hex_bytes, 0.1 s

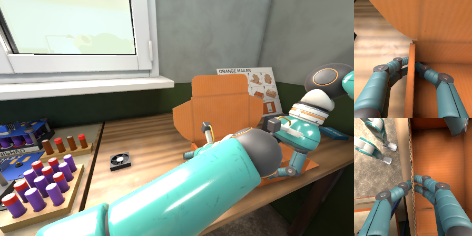R 231 264 262, -34 94 -9, -27 0 96, 0, tips 0 -7 144, 12 7 146, -12 8 145. L 57 286 336, -26 66 71, 95 6 29, 4, tips 0 10 143, 12 -11 146, -12 -10 144. Base. Head 9 24. Camera 317, 0 40 92, 100 0 0

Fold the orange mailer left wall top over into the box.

89B7F98387C48118A8FFF80080080080080080080080080082C7A884078181D868FEC8008188198007EF8038007D8813800800800800800
